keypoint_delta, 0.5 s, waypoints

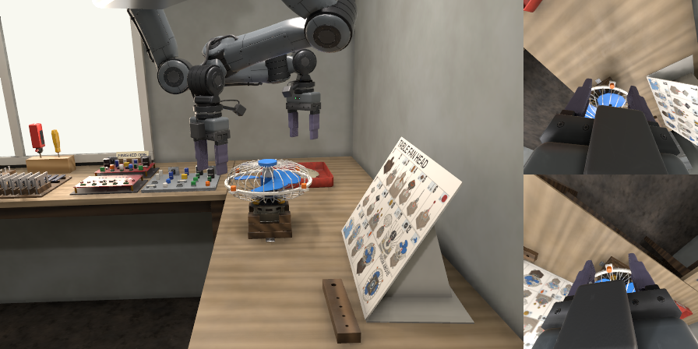R -131 253 1023, 0 100 0, -71 0 70, 63. L 117 222 1270, 0 100 0, 71 -1 -71, 66. Base. Camera 473, -1 26 97, 100 4 0

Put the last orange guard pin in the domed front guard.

R439472462504499496498500503 L500500501500500500500500500 B500500500
